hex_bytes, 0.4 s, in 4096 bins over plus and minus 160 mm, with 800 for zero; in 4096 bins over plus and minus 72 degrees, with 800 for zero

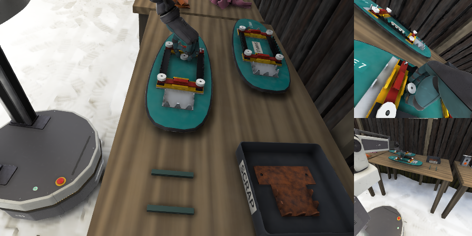R 73 436 710, 0 100 0, 97 0 -26, 28, tips 15 26 122, 24 70 123, 6 69 123, -8 31 78, -18 33 70. Base. Camera 1338, 8 73 68, 99 -10 0

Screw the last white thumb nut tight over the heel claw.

800800800800800800C538017FA7F68007C58008007F87F5800800800800800800800800800
